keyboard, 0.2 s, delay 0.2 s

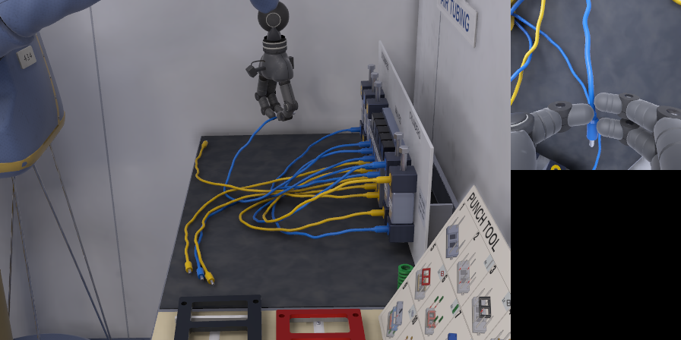R 38 681 1888, 3 100 2, -51 0 86, 1, tips 0 -14 159, 15 7 160, -15 12 159. Base. Camera 821, -1 40 92, 100 3 0

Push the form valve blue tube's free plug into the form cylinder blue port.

> d26 f2 s7 e8 x1
